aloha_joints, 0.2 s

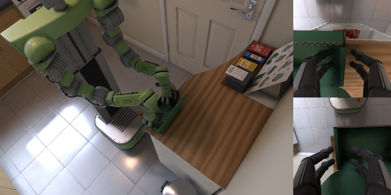R joints -24 3 52 60 60 -154 -4, 507 -28 878, 2 -7 -100, -1 100 -7, 42, tips 18 -29 146, 18 29 146, -18 28 146, -18 -28 146. L joints -5 -20 50 83 136 123 52, 496 167 829, 24 0 -97, -1 100 0, 43, tips 19 29 147, 18 -29 147, -18 -29 146, -18 29 147. Torso joints 685. Base. Camera 903 -319 1962, -42 31 -85, 76 64 -14
[-0.091, -0.340, 0.866, 1.455, 2.369, 2.153, 0.914, 0.34, 0.019, 0.029, 0.147, 0.018, -0.029, 0.147, -0.018, -0.029, 0.146, -0.018, 0.029, 0.147, -0.419, 0.047, 0.907, 1.046, 1.051, -2.682, -0.064, 0.33, 0.018, -0.029, 0.146, 0.018, 0.029, 0.146, -0.018, 0.028, 0.146, -0.018, -0.028, 0.146, 0.685, 0.000, 0.000, 0.000]

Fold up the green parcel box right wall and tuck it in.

[-0.090, -0.319, 0.820, 1.480, 2.369, 2.153, 0.914, 0.34, 0.018, 0.029, 0.147, 0.018, -0.030, 0.147, -0.018, -0.029, 0.147, -0.018, 0.029, 0.146, -0.447, 0.055, 0.938, 0.977, 1.000, -2.619, -0.086, 0.33, 0.018, -0.029, 0.146, 0.018, 0.029, 0.146, -0.018, 0.029, 0.146, -0.018, -0.029, 0.146, 0.689, 0.000, 0.000, 0.000]
